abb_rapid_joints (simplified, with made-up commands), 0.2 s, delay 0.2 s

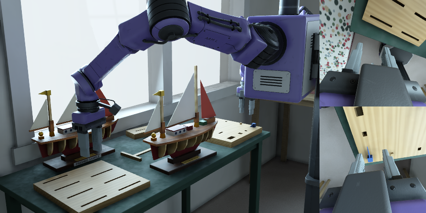R joints 155 73 -20 104 -68 -50 -57, 359 -509 119, 0 1 -100, 99 -16 -1, 43. L joints 136 62 13 92 -49 -67 30, 477 481 212, 0 0 -100, 4 -100 0, 45. Torso joints 832. Base. Camera -268 1235 598, 53 -81 -24, -84 -55 -2
T_ROB_R: MoveAbsJ [155.3,73.0,-19.8,103.7,-67.9,-50.3,-57.5], v10, fine, tool0;
T_ROB_R: g_MoveTo 42.5;
T_ROB_L: MoveAbsJ [135.8,62.1,13.1,91.7,-49.2,-66.7,29.7], v10, fine, tool0;
T_ROB_L: g_MoveTo 44.5;
Set_torso [831.9];
Set_base [0.0,0.0,0.0];

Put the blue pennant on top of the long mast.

T_ROB_R: MoveAbsJ [149.6,73.2,-22.4,97.0,-64.0,-42.2,-69.5], v150, fine, tool0;
T_ROB_L: MoveAbsJ [135.5,62.1,13.2,91.5,-49.2,-66.5,29.5], v10, fine, tool0;
Set_torso [832.8];
